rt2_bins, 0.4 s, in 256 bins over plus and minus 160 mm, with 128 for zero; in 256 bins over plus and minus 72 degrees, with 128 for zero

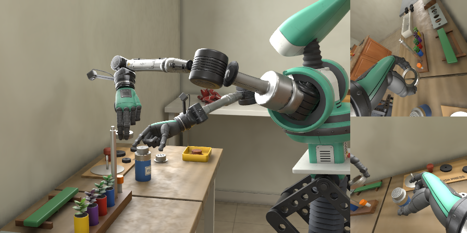R 536 259 967, 4 83 -55, 100 -5 0, 62, tips 15 -5 124, 15 99 125, 6 43 73, -10 41 64, -22 40 57. L 531 422 1049, 0 -1 -100, 61 -79 1, 55, tips 15 -12 124, 24 -81 125, 7 -82 125, -10 -43 56, -22 -41 51. Base. Camera -210 1548 1364, 44 -88 -19, -89 -45 0

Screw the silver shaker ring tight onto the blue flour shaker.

0 141 112 107 156 128 149 92 128 128 128 128 128 128 128 128 129 128 128 129 128 128 128 128 128 128 128 128 128 149 128 128 128 128 128 128 128 128 128 128 128 128 128 128 128 128 128 128
